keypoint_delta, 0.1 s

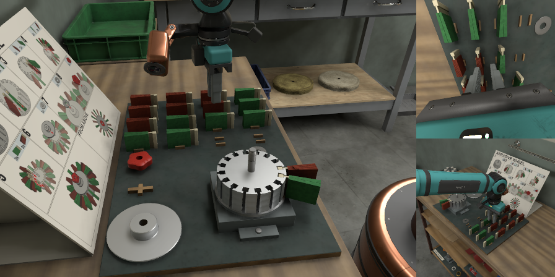R 9 363 697, 0 100 -1, 24 -1 -97, 22. Camera 441, -1 57 82, 100 1 0

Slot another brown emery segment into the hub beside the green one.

R493502514504500503493501501
